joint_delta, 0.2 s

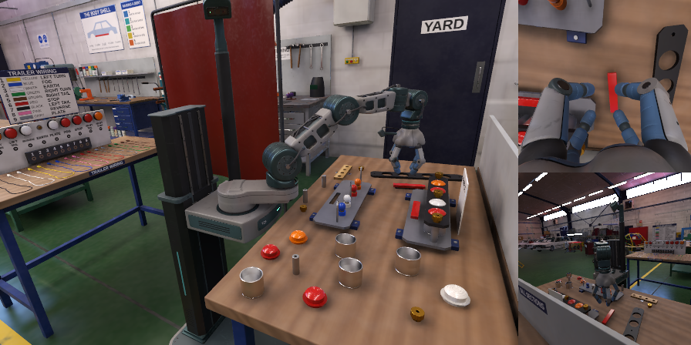R joints -25 -20 47 49 0 85 -6, 572 421 96, -1 -1 -100, 63 78 -1, 53, tips 0 -36 157, 37 0 157, 0 36 157, -36 0 157. Torso joints 539. Base. Camera 642 -802 524, -48 80 -35, 87 49 -7

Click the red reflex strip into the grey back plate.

R448552573382538541411501t500500500i500500500m500500500r500500500
